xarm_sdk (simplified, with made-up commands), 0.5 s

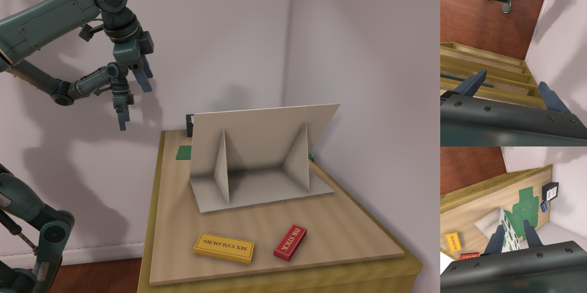R 618 -189 1123, 24 48 -84, 4 86 51, 40. L 479 240 886, 0 0 -100, 0 100 0, 110. Base. Camera 676 -893 1237, 15 91 -39, 99 -17 0
right.set_servo_cartesian([617.6, -189.1, 1123.4, 149.0, 10.5, 170.9])
right.set_gripper_position(307)
left.set_servo_cartesian([478.8, 240.4, 886.0, -180.0, 0.1, 180.0])
left.set_gripper_position(850)
base.move(0.0, 0.0, 0.0)

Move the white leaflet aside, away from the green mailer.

right.set_servo_cartesian([618.7, -189.7, 1122.5, 149.0, 10.4, 170.9])
left.set_servo_cartesian([479.6, 240.1, 885.5, -180.0, 0.0, 180.0])
base.move(95.0, -61.5, 2.0)
